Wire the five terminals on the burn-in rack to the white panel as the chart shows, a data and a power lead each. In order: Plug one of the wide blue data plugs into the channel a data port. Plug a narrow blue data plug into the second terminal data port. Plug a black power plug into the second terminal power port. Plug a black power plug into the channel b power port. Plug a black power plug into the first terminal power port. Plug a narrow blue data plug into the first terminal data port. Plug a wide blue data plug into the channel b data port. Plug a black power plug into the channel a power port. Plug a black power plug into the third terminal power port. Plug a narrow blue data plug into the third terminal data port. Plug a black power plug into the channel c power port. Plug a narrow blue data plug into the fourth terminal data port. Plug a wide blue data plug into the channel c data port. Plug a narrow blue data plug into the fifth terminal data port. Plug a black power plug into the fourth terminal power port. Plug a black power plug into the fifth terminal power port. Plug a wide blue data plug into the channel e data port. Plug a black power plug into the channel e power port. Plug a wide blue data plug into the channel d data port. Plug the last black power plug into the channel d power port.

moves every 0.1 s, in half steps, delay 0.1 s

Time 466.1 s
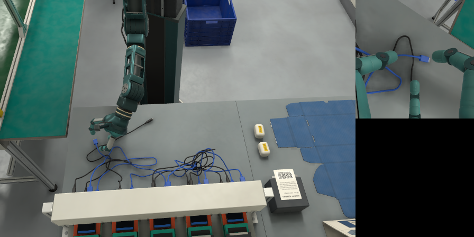C559 R435753378441580488489506599064t500460647i535520647m465520647e467687466

R502528512528520488500
R503528505528516488500
R503524496526512490500
R501516490521510493500
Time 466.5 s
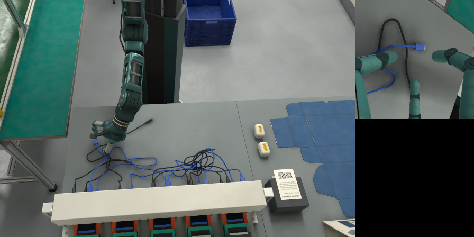C559 R436760382451585516504484599064t500460647i535520647m465520647e467685450

R502508488517508494500
hold
hold
hold
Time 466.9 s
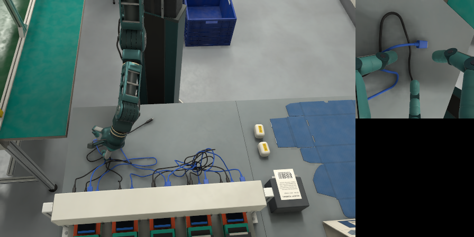C559 R437761380454585527507474596064t500460647i535520647m465520647e466682443

hold
hold
R496488497495512493500
R490478499488524486500
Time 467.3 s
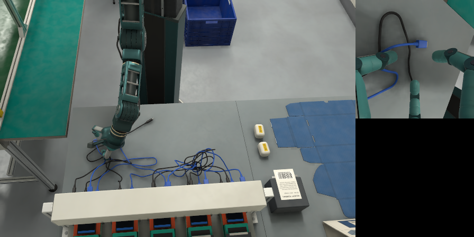C559 R437761380455585526508474596064t500460647i535520647m465520647e466683443

R482478499484530484500
R475484502484530484500
R469490502484530484500
R470498500486528484500
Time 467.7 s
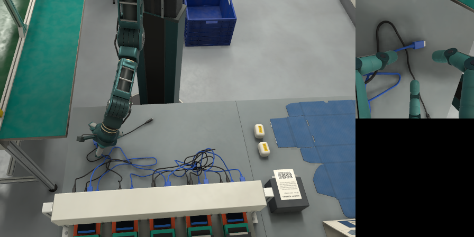C559 R433757380471593524526483595064t500460647i535520647m465520647e463683446

R480502499491518491500
hold
hold
R502498500500500500500
